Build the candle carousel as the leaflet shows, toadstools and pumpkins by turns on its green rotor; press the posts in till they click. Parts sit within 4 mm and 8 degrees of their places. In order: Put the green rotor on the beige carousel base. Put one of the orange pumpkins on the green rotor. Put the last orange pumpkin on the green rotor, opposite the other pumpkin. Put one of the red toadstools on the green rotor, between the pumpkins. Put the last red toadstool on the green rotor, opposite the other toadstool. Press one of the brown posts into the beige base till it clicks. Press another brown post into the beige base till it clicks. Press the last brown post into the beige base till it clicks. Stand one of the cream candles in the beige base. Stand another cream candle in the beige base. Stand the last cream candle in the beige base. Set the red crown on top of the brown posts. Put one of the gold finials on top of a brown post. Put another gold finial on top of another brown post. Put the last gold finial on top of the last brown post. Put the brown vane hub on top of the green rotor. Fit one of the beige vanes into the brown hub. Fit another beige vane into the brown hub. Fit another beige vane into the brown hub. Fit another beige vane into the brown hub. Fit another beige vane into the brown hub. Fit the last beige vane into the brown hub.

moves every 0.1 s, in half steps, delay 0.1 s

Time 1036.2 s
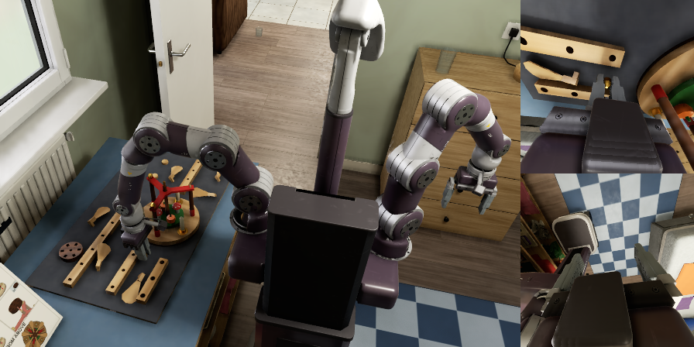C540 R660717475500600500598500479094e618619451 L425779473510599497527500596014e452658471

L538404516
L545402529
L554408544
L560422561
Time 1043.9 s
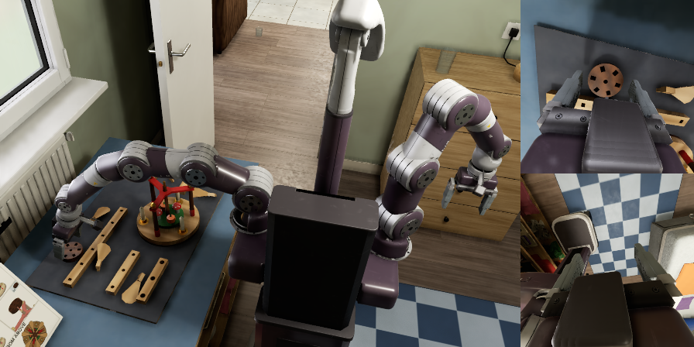C540 R660717475500600500598500479094e618619451 L362779479474597505523501597086e438680471

L508532497
L508524499
L508512499
hold
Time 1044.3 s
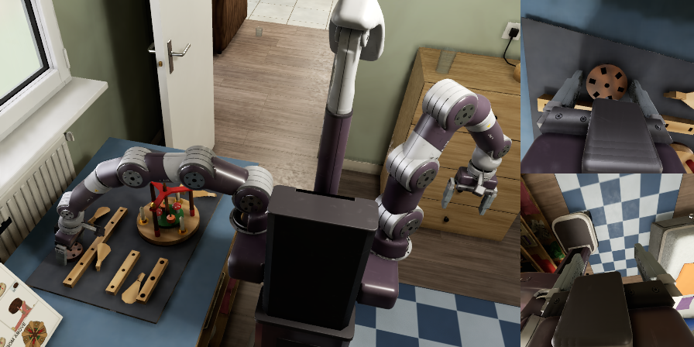C540 R660717475500600500598500479094e618619451 L362786478475597505522500597086e437685471

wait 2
L506498501
hold
L508498501500500500460
L508498501500500500460
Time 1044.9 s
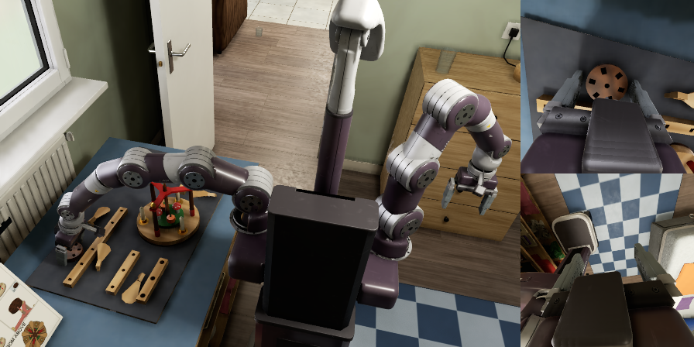C540 R660717475500600500598500479094e618619451 L362786478475597505522500597086e437685471

L508498499500500500460
L506498499500500500490
L508488501500500500490
L510470503502500502490
